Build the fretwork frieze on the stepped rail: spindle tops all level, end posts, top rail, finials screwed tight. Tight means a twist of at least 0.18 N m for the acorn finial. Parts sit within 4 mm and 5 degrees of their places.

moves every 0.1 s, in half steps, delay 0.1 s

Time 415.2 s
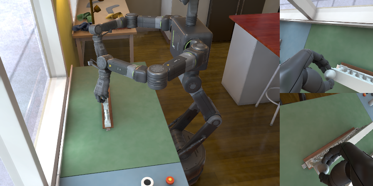C537 R433718640483593533544537418022t515528624i524564625m506566625r490540558l479541552e485665691 L449718531523592531555462575023t516472624i523433626m507434625r490458557l478459552e520661495

R492498499501614502500r500502499 L496498508500614500500e509504492
R493498501500614500500 L499500511501614502500e506504495
R493498504498614501500 L501498510501614502500e502502499
R494500505498612501500 L502500512501612502500e497508503
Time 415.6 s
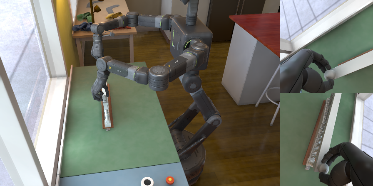C537 R432718640510593537478538410022t515528624i524564625m506566625r490542557l479541552e487664696 L448718532537592508590462519023t516472624i523433626m507434625r490457556l478459551e522662494

R495498507501614502500 L505498509500612500500e491508508
R495498507500614500500 L506498510500614500500
R496498508500614500500 L506498508500614500500
R498498510500612500500 L508498509503614500500
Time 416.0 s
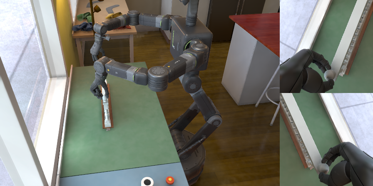C537 R432718640531593521424538448022t515528624i524564625m506566625r490542557l479541552e489663700 L448718533533592481580462454023t516472624i523434626m507434625r490457556l478459551e521663494

R501498510500614500500 L510498505501614502500
R502498509500614500500e498490494 L511498504501614502500e478504521
R505498509500614500500e494486492 L513498502500614500500e482500523
R505498509502614499500 L513498502500614500500e481500524
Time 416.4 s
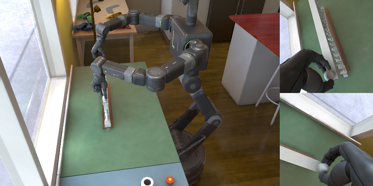C537 R432718641537593495408538511022t515528624i524564625m506566625r490542557l479541552e490663701 L449718533512593465529463412023t516472624i523433626m507434625r490457556l478459551e518665497

R505498509502614499500 L511500501500614500500e479502525
R508498506500614500500 L512498498500614500500e482500523
R510498505500616500500 L512498495500616500500e486500520
R511498504500612500500 L510498494500610500500e484496519
